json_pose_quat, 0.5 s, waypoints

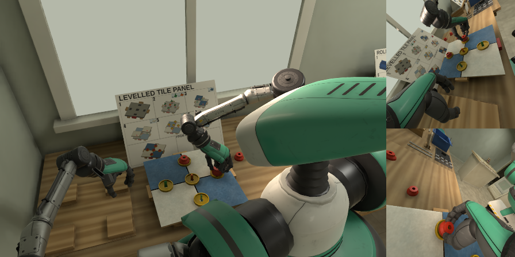R 411 -90 87, 0 -1 -100, -69 -72 1, 24, tips 14 25 124, 24 62 125, 7 66 126, -10 42 59, -22 41 53. L 475 250 129, 1 1 -100, -36 93 0, 42, tips 15 -18 125, 23 -75 126, 7 -75 125, -10 -40 66, -21 -40 59. Base. Camera -136 375 798, 67 -44 -60, -55 -84 0
{"right": {"position": [0.411, -0.090, 0.087], "rotation": [0.004, 0.928, -0.372, 0.002], "gripper": 0.024, "thumb": [0.014, 0.025, 0.124], "index": [0.024, 0.062, 0.125], "middle": [0.007, 0.066, 0.126], "ring": [-0.010, 0.042, 0.059], "little": [-0.022, 0.041, 0.053]}, "left": {"position": [0.475, 0.250, 0.129], "rotation": [0.005, -0.181, 0.984, 0.002], "gripper": 0.042, "thumb": [0.015, -0.018, 0.125], "index": [0.023, -0.075, 0.126], "middle": [0.007, -0.075, 0.125], "ring": [-0.010, -0.040, 0.066], "little": [-0.021, -0.040, 0.059]}, "base": [0.000, 0.000, 0.000]}

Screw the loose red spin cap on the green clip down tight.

{"right": {"position": [0.412, -0.088, 0.085], "rotation": [0.000, 0.593, -0.805, 0.001], "gripper": 0.009, "thumb": [0.016, 0.041, 0.120], "index": [0.022, 0.054, 0.122], "middle": [0.006, 0.055, 0.121], "ring": [-0.010, 0.043, 0.057], "little": [-0.022, 0.041, 0.052]}, "left": {"position": [0.476, 0.250, 0.130], "thumb": [0.016, -0.018, 0.125], "middle": [0.006, -0.076, 0.125], "little": [-0.022, -0.040, 0.058]}}
